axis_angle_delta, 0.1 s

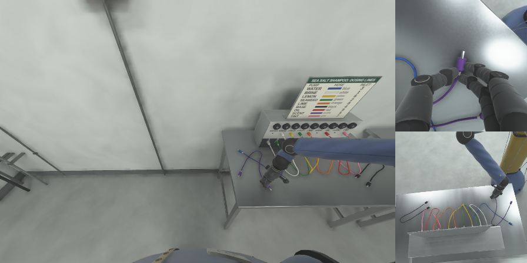R 544 -475 880, 0 -2 -100, -53 85 -1, 3, tips 0 -16 175, 15 14 178, -15 3 177. Base. Camera 138 -11 1746, 73 -1 -68, -1 -100 -1

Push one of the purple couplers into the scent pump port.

position: -2.4 -1.6 0.0; rotation: 0.01 0.06 1.00 9.6; gripper: 0.0; thumb: 0.0 2.3 -1.1; index: 0.0 -1.9 -0.9; middle: 0.0 -1.8 -1.0
